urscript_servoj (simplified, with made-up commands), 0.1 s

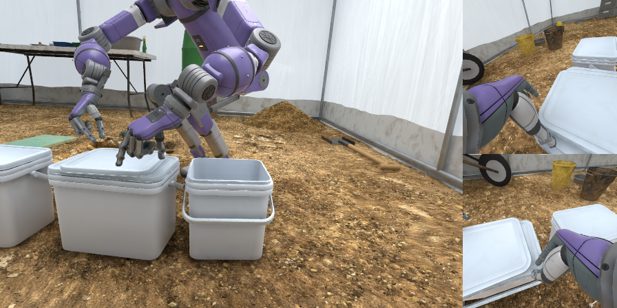R joints 103 15 -100 81 -145 41 -85, 544 106 282, -28 41 -87, 96 11 -26, 5, tips 15 30 125, 16 55 126, 7 44 74, -10 40 66. L joints 40 48 -3 78 81 -40 -19, 533 397 280, 0 -34 -94, -100 0 0, 63, tips 15 7 124, 15 -99 125, 7 -44 75, -10 -40 66. Torso joints 9. Camera 824 1019 469, -66 -70 -25, -74 68 5
right: servoj([1.7892, 0.2627, -1.7515, 1.4195, -2.5280, 0.7242, -1.4897])
right: rq_move(242)
right: set_thumb([0.015, 0.030, 0.125])
right: set_index([0.016, 0.055, 0.126])
right: set_middle([0.007, 0.044, 0.074])
right: set_ring([-0.010, 0.040, 0.066])
left: servoj([0.7032, 0.8303, -0.0509, 1.3663, 1.4123, -0.7046, -0.3264])
left: rq_move(87)
left: set_thumb([0.015, 0.007, 0.124])
left: set_index([0.015, -0.099, 0.125])
left: set_middle([0.007, -0.044, 0.075])
left: set_ring([-0.010, -0.040, 0.066])
set_torso([0.009])

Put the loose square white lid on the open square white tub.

right: rq_move(255)
right: set_thumb([0.015, 0.035, 0.125])
right: set_index([0.017, 0.050, 0.125])
right: set_middle([0.006, 0.044, 0.075])
left: set_index([0.015, -0.100, 0.125])
left: set_middle([0.006, -0.044, 0.075])
